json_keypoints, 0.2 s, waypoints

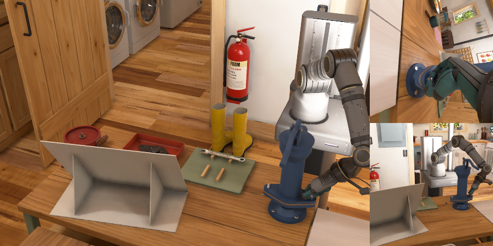R 503 97 76, -23 -35 -91, 69 -71 10, 3, tips 14 27 90, 15 48 91, 6 37 54. Base. Camera 1646 207 1035, -77 -36 -53, -41 91 -2
{"arm": {"points": [531.2, 139.1, 184.8, 495.1, 105.5, 74.8, 511.1, 89.1, 77.0], "thumb": [14.1, 27.1, 89.8], "index": [15.3, 48.4, 91.3], "middle": [5.9, 37.0, 53.5]}, "base": [0.0, 0.0, 0.000]}

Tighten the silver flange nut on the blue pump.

{"arm": {"points": [551.7, 136.4, 178.3, 497.9, 107.6, 74.5, 504.4, 89.1, 78.2], "thumb": [15.5, 34.4, 87.1], "index": [16.5, 42.5, 87.8], "middle": [5.8, 37.5, 53.2]}, "base": [0.0, -0.1, 0.000]}
